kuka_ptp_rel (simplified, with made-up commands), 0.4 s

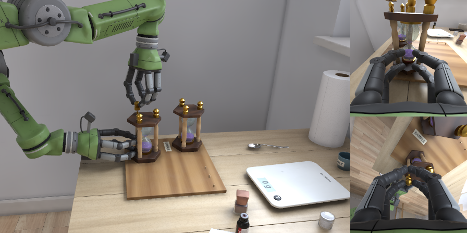R joints -40 22 59 17 131 132 -139, 472 129 169, -9 -8 -99, 65 -76 0, 0, tips 18 -8 146, 18 5 146, -18 15 146, -18 -15 146. L joints -51 -18 -8 95 69 66 2, 437 86 49, 98 11 -16, 11 -99 1, 13, tips 18 15 146, 18 -15 146, -18 -15 147, -18 15 147. Torso joints 726. Base. Camera 414 -733 506, 16 90 -41, 99 -16 4

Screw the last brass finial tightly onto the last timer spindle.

R: PTP_REL {A1 -0.08, A2 -0.03, A3 -0.30, A4 0.17, A5 0.19, A6 -0.28, A7 0.27}
R: GRIP(0.3)
L: GRIP(14.0)
L: SET_middle({middle_x 0.0, middle_y -0.5, middle_z -1.4})
L: SET_ring({ring_x 0.0, ring_y -0.4, ring_z -1.2})
